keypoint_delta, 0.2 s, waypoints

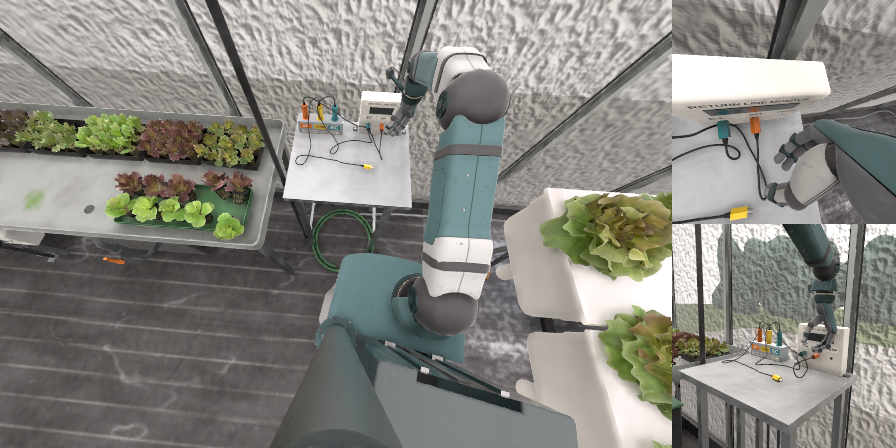R 202 653 625, -50 80 -33, 66 60 46, 27, tips 15 25 124, 24 67 125, 7 68 125. Camera 773, 0 93 36, 100 0 0

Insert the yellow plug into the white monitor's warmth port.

R472498510553491438531495456t501500500i500500500m500500500
